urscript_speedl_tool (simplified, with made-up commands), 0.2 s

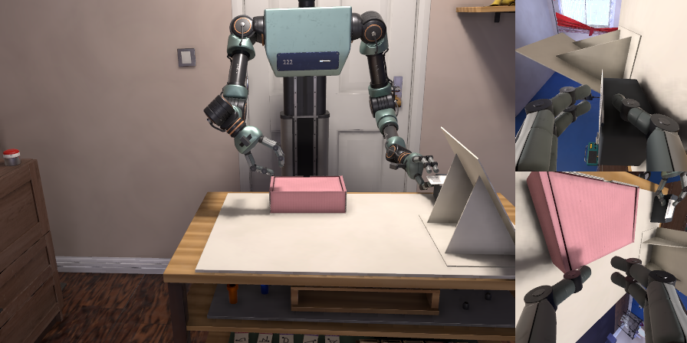R 37 442 1366, 68 72 -14, 72 -69 -6, 25, tips 0 -22 145, 12 20 147, -12 20 147. L 525 507 1416, 16 0 -99, 0 100 0, 26, tips 0 22 145, 12 -21 146, -12 -21 146. Base. Camera 592, -1 32 95, 100 3 0

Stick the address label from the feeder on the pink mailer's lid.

right: speedl(in_tool([0.000, 0.000, 0.000, 0.00, 0.00, 0.00]), a=5)
right: rq_move(205)
right: set_thumb([0.000, 0.000, 0.000])
right: set_index([0.000, 0.000, 0.000])
right: set_middle([0.000, 0.000, 0.000])
left: speedl(in_tool([0.000, 0.001, 0.008, 0.00, 0.00, 0.00]), a=5)
left: rq_move(201)
left: set_thumb([0.000, 0.000, 0.000])
left: set_index([0.000, 0.000, 0.000])
left: set_middle([0.000, 0.000, 0.000])
set_base([0.000, 0.000, 0.00])
